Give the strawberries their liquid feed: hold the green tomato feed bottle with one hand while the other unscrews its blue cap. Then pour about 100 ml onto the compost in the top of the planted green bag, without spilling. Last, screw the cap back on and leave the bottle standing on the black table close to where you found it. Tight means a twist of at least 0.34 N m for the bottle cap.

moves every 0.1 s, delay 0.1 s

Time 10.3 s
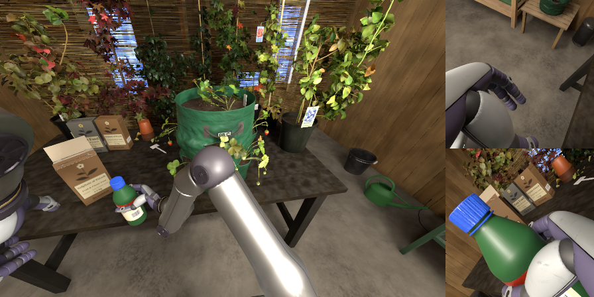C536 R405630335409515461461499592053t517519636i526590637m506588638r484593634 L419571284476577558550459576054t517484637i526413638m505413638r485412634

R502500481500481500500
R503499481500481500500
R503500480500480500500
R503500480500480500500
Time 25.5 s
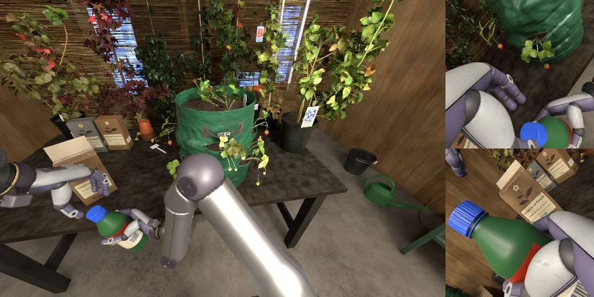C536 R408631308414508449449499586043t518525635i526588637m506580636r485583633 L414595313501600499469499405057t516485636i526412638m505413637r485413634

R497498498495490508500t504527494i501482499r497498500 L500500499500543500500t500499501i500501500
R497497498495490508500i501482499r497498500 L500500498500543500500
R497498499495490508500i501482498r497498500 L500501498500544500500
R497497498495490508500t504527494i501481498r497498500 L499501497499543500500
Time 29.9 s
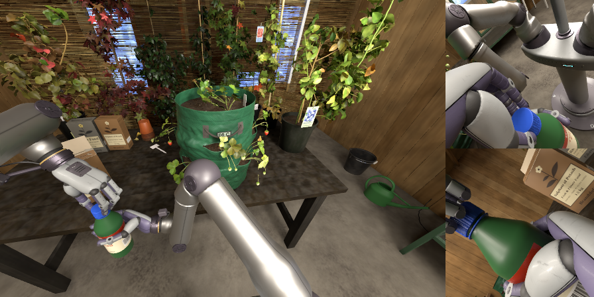C536 R406629305436478426425496566043t517525635i526588637m506580636r485583632 L413604315495600493401496514034t517476637i525425639m506425639r486427634

Ri502483499r497497500 Lt502475493i499515495m500506497
Ri502482498r497497500 Lt503462487i498522492m500510495
Ri502482498m500494499r497497500 Lt503462486i498523492m500511495
Ri502482498r497497499 Li498524492m500512495r500501500
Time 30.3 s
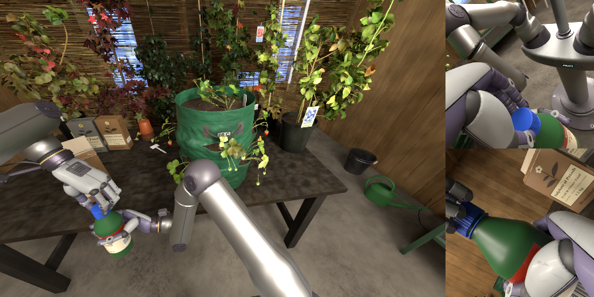C536 R406628305436477426425496566043t517525635i526588637m506581637r485583633 L413604315495600493401496514031t517473636i525426638m505425638r487431634

Ri502483498r497497499
Ri502483498r497497499
Ri502483498r497497500 Lt503465487
Ri502483498r497497500 L500500500500499500500t502472491i498520494m500511496
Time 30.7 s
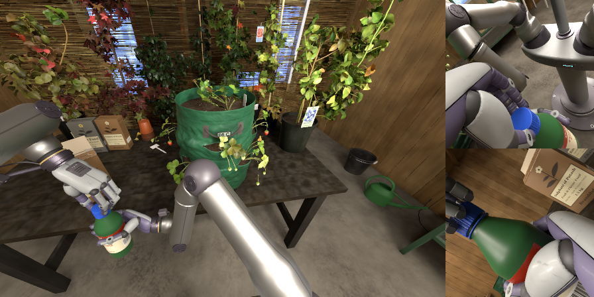C536 R406628305436477426425496566043t517525635i526588637m506581637r485583632 L413604315495600493401496514031t517472637i525426638m505425638r487432634

R500499500501501500500i502483498r497497500 L500500500500497501500t502475493i499518495m500510497
R500499500500502500500i502483498r497497500 L500500500500494501500
R500499500500503500500i502483498r497497500 L500500501501491501500t502474492
R499499500500505499500i502483498r497497500 L499500501501488501500t504471491i498519494m500511496
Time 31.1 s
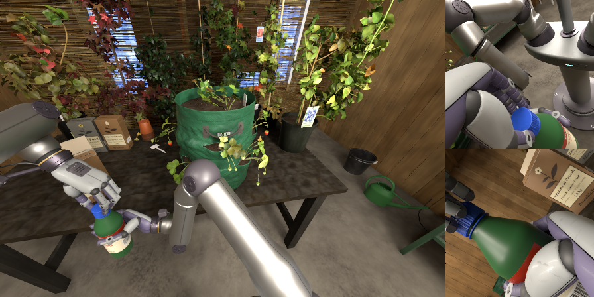C536 R406629306434477428427496568042t517525635i526588637m506581637r485584633 L413604315494600493400495506031t514473637i524426638m505424638r487432634

R499499500500506499500i502483499r497497499 L499500500501486501500t506467489i498521493m500513495
R499499500500507500500i502483499r497497499 L499499500501484501500t509464487i498523492m500515494
R500499500501508500500i502483499r497497499 L500499501502482502500t512464487
R500499500501508499500t503525495i502482498r497497500 L500499501502481502500t515464487
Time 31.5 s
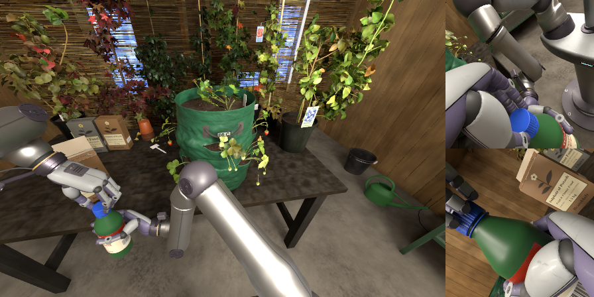C536 R405628306428477434433497574043t518526635i526589637m506581637r485583633 L413604314495600493402494483029t506472636i524428638m505423638r487432634

R500500500500508499500t502525495i502481498r497497500 L499499501502480502500t518464487
R500500500500509500500t501525495i502481498r497497500 L498500501502481502500t521464487i498520493m500516494
R500500500501508500500i502483499r497497500 L499499501502483502500t523464487
R500499501501507500500i502483499m500494498r497498500 L499499501502486502500
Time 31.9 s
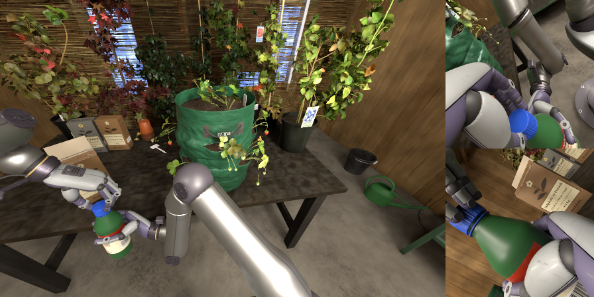C536 R405629307423477441439498579043t519525635i526589637m506581637r485583633 L413604315495600493409493460030t508472636i524428638m505424638r487432634

R500499500501505500500t501526494i502482498r497498500 L499499501501492502500t520463486i498521492
Ri502482498r497497499 Lt509463486i498524491m500514494
Rt504526494i502482498r497497499 L500500500t503464486i498525491m500512495
Ri502483498r497497499
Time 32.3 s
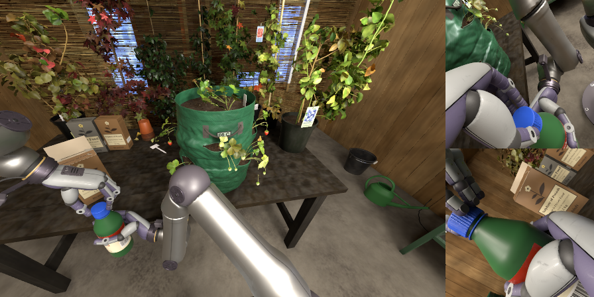C536 R405628307421478443443497582043t516525635i526588637m506581637r485584633 L413604315494600493412492453030t524472637i525425639m505427637r487432634

R501500501500501500500i502483498r497497500 L500500499500498500500
R500500501500503499500i502483498r497497500 L500500500500493501500t500464487
R500499501499505499500i502483498r497497500 L500499500501487501500
R500499501499508500500i502483498r497497500 L500499499501480502500
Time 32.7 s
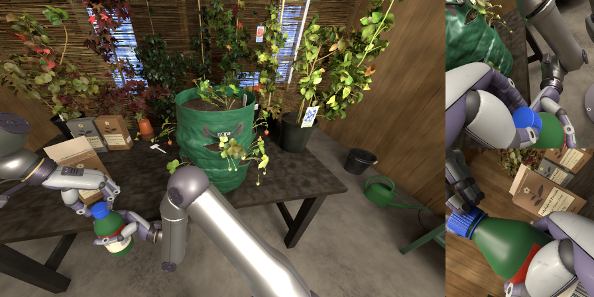C536 R405628307418478447446498584043t516525635i526588637m505581637r485584633 L413604315495600494417492444030t521472637i525425639m506426638r487432634

R499500501499510499500i502483498r497497500 L499499499501475502500
R499499501499512499500i502483498r497497500 L499499500502470502500t501464486
R499499502499513499500i502483499r497497500 L500499500503467502500
R500499502499514499500i502483499r497497500 L500499499502466503500
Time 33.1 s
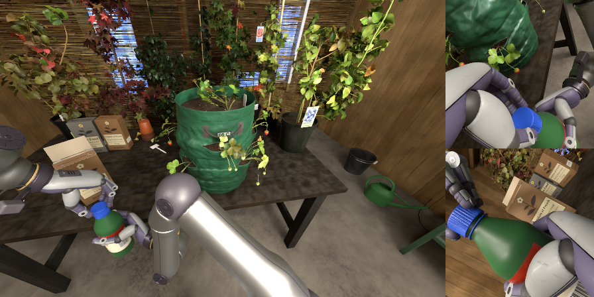C536 R404629308410478462461500592043t517525635i526588637m506581637r485584633 L413604315495600494448492415030t519472637i525425639m506425638r487432634

R500499502499514499500t504526494i502483498r497497500 L499499499502467503500
R500500502499513500500i502482498r497497499 L499499499502467503500
R499500502499513500500i502482498r497497499 L500500499502466503500
R500500503499514499500i502483498r497497500 L500500500502466503500
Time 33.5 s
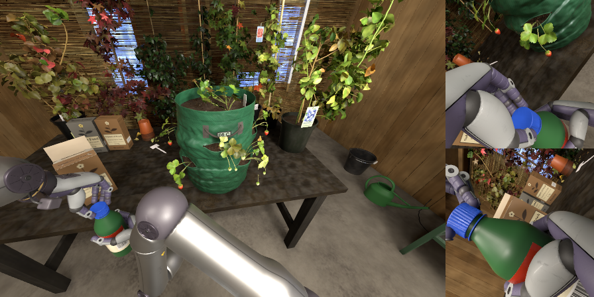C536 R403629310404479480480501598043t516525635i526588637m505581637r485584632 L413604315495600494494494400031t519472637i525425639m505425638r487432634

R500499502499513499500t505526494i502483498r497497500 L500499500503468503500t502465487
R500500502499511499500i502483498r497497500 L500499500502473502500
R500500502499508500500i502483498r497497500 L500499499502479502500
R501500501499505500500i502483498r497497500 L500500500501486501500
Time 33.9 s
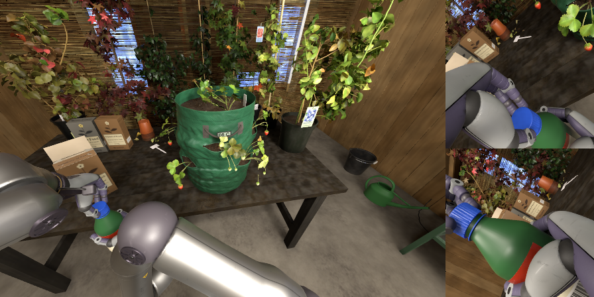C536 R403629311402480497496502600043t516525635i526588637m506581637r485584633 L413604315494600495534497406031t518472637i525425639m505425638r487432634

R501500500500503500500i502483498r497497500 L500499500500492501500
R500500501i502483498r497497499
Rt505526494i502483498r497497499
Ri502483498r497497500 L499500499500500500500
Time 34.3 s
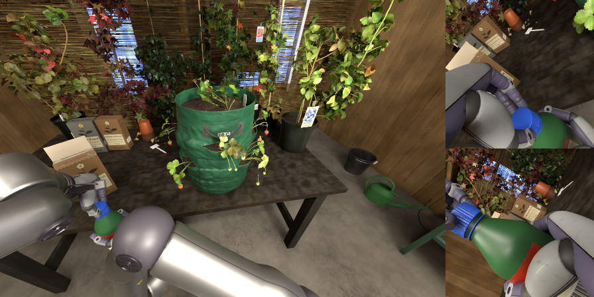C536 R403629311402480499499502600043t516525635i526588637m506581637r485584633 L413604315494600495541498409031t518472637i525426639m506425638r487432634

Ri502483498r497497500
Ri502483498r497497500
R501499500499500500500i502483498r497497500 L500499500500498500500t502465487
R501500500499502500500t506526494i502483498r497497500 L500499500500493501500
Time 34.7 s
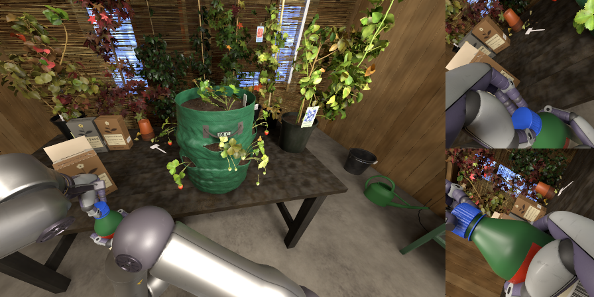C536 R403629311402480499499502600043t516525635i526588637m505581637r485584633 L413604315495600495541498409031t518472637i525426639m506425638r487432634

R500500501499505500500i502483498r497497500 L500499500499488501500
R500500502499508500500i502483498r497497499 L501500500500481501500
R501500502499509500500i502483498r497497499 L501500501500475502500
R501500502499511500500i502483498r497497500 L500499500500471502500
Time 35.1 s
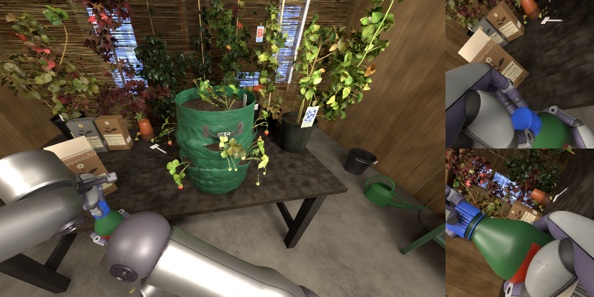C536 R403629312402481508508502600043t517525635i526588637m506581637r485583633 L413604315495600495560499420031t517472637i525426639m506424638r487432634

R500500503499512499500i502483498r497497500 L500499501500468502500
R500500502499512499500i502483498r497497500 L500499500500467502500
R501500503499512500500i502483499r497497500 L501500500499466502500
R500500502499512500500i502483499r497497500 L500500499499467502500
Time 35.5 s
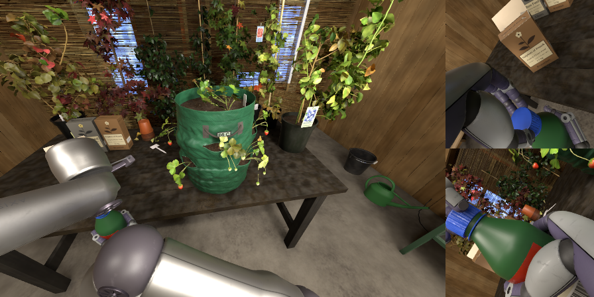C536 R404629314405482526526502597042t517525635i526588637m505581637r485584633 L413604315495600492590501457031t517472637i525426638m505424638r487432634

R501500503499513499500i502483498r497497500 L500500500499467503500
R500500502499512499500i502482498r497497499 L500499499500467503500
R500499502499511499500i502483498r497497499 L500499499500469502500
R500499502499510500500i502483498r497497499 L499499499499472502500
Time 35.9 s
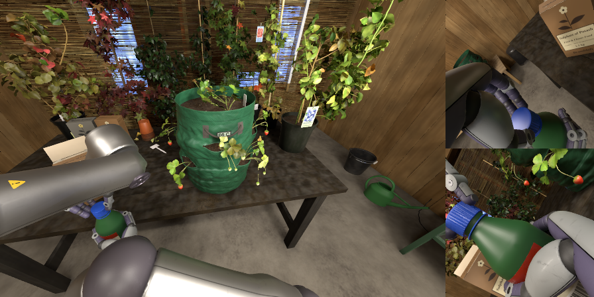C536 R405629315412483545546502589043t517525635i526588637m505581637r485584633 L413604315497599491599504511031t516472637i525426638m505424638r487432634

R500499502500509500500i502483498r497497500 L500498500499477501500
R500500502500507500500i502483498r497497500 L500498500499482501500
R500499501499504500500i502483498r497497500 L499498499500487501500
R500499501499502499500i502483498r497497499 L499498500500492501500
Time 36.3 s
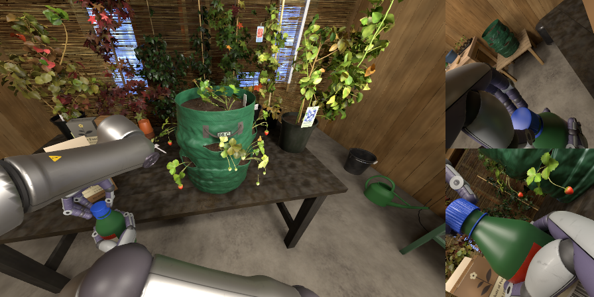C536 R405629316418483554555501584042t517525635i526588637m505581637r485584633 L413603315498599489593506537031t516472637i525426638m505424638r487432634

R500499501499501500500i502483499r497497499 L500497500499496500500
Ri502483499r497497499 L500498500499498500500
Ri502483499r497497500 Lm500515494
Ri502482498r497497500
